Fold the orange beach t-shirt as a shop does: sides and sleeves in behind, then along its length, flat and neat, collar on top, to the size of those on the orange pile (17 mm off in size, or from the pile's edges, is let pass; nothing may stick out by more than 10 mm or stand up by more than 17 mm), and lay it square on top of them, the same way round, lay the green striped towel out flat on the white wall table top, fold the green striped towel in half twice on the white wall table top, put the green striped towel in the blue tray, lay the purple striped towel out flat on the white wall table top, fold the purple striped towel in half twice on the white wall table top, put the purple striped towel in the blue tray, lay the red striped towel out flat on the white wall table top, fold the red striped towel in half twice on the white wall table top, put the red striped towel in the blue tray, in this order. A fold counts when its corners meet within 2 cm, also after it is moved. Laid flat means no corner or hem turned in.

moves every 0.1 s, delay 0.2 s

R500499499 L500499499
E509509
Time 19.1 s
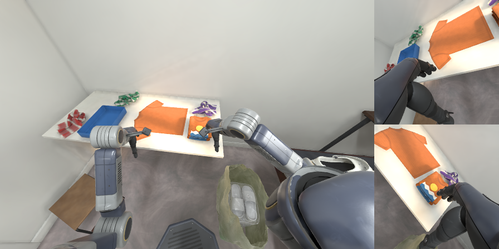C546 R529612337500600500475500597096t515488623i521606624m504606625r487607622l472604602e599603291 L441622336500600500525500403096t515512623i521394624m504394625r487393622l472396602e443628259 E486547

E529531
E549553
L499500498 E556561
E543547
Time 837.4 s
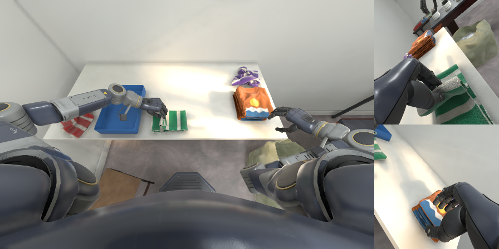C562 R599621319481593532454463580044t515517624i521576626m504577626r487577622l473579609e567627263 L467643341530595501405530497004t515466625i522446627m503447627r487452622l472451610e386568287 E500562

L482515499500499497500
L484515499500500498500
L486514499500500498500
L490511499
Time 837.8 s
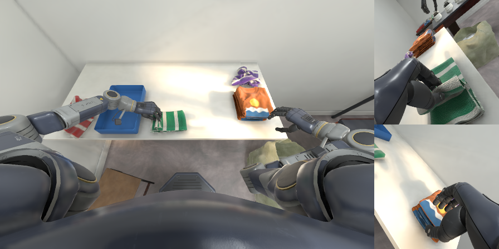C562 R599621319481593532454463580044t515517624i521576626m504577626r487577622l473579609e567627263 L459650340535594501406535496004t515466625i522446627m503447627r487452622l472451610e385575283 E500562

L493507499501500499500
L496503499
hold
hold
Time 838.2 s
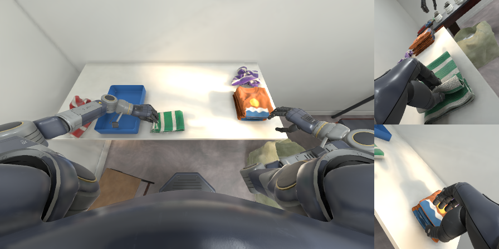C562 R599621319481593532454463580044t515517624i521576626m504577626r487577622l473579609e567627263 L454655340537593501407537496004t515466625i522446627m503447627r487452622l472451610e386579281 E500562

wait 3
L501500500
hold
L501500499
hold
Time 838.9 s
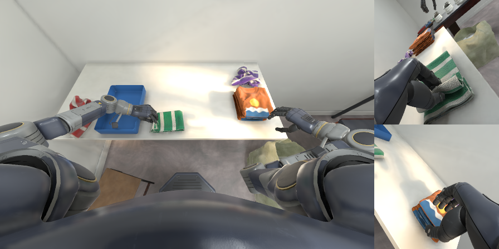C562 R599621319481593532454463580044t515517624i521576626m504577626r487577622l473579609e567627263 L454655341537593502407537497004t515466625i522446627m503447627r487452622l472451610e386579281 E500562

hold
L503495499
L506490499500500501500
L510485499500500502500
L514482499500500503500
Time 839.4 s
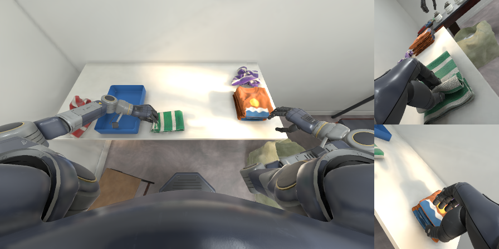C562 R599621319481593532454463580044t515517624i521576626m504577626r487577622l473579609e567627263 L455655340537593502407537497004t515466625i522446627m503447627r487452622l472451610e386579281 E500562

L518479500500500503500
L520478500500500503500
L521478500500500503500
L523478499500500503500
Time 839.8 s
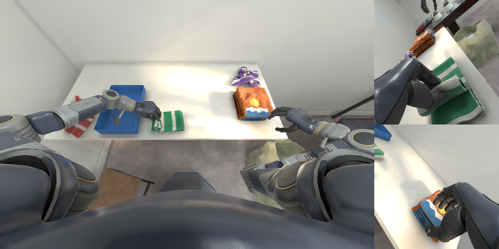C562 R599621319481593532454463580044t515517624i521576626m504577626r487577622l473579609e567627263 L460647341533594502406533497004t515466625i521446627m503447627r487452622l472451610e385573284 E500562

L524479499500500503500
L524480499500501503500
L525482500500501503500
L526484500500500503500
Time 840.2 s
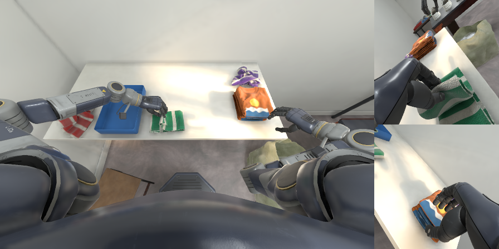C562 R599621319481593532454463580044t515517624i521576626m504577626r487577622l473579609e567627263 L470638341528596501404528497004t515466625i521446627m503447627r487452622l472451610e387563289 E500562

L526486499500500503500
L526488499500500503500
L528490500500501503500
L528491500500501503500
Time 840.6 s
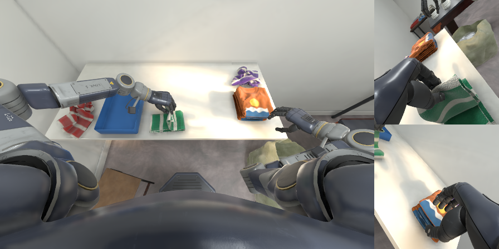C562 R599621319481593532454463580044t515517624i521576626m504577626r487577622l473579609e567627263 L481631341523597501403523498004t515466625i521446627m503447627r487452622l472451610e392555297 E500562

L527492499500500503500
L524493499501500503500e519490515
L519495499501500502500
L513497499500500501500
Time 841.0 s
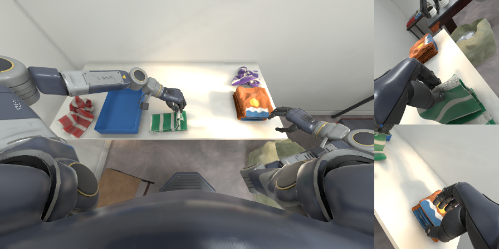C562 R599621319481593532454463580044t515517624i521576626m504577626r487577622l473579609e567627263 L493628341519598500402519498004t515466625i521446626m503447627r487452622l472451610e400548305 E500562

L506499499500500501500
hold
hold
hold
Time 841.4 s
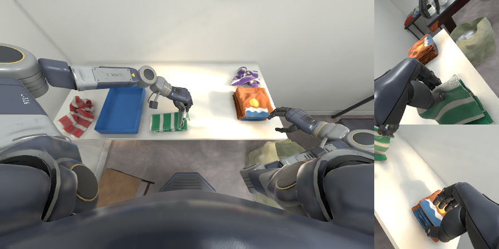C562 R599621319481593532454463580044t515517624i521576626m504577626r487577622l473579609e566627262 L499627341516599500401516498004t515466625i521446626m503447627r487452622l472451610e405546309 E500562

hold
hold
hold
hold
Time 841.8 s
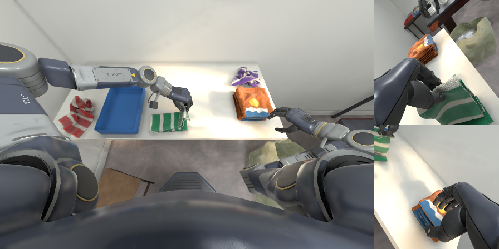C562 R599621319481593532454463580044t515517624i521576626m504577626r487577622l473579609e566627263 L499627341516599501401516498004t515466625i521446626m503447627r487452622l472451610e405546309 E500562

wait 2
L498500498
L495500498
L491501499
L487502499500500499500
L483503499500500498500
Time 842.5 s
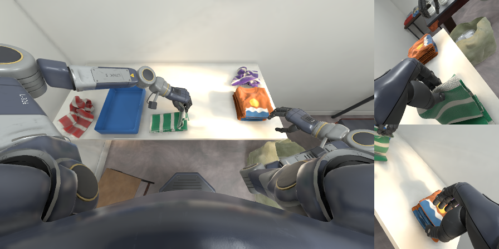C562 R599621319481593532454463580044t515517624i521576626m504577626r487577622l473579609e566627262 L497627341516599501401516498004t515466625i521446626m503447627r487452622l472451610e405546308 E500562

L480504499500500498500
L479506499500500498500
L479508499500499497500
L479509498500499497500
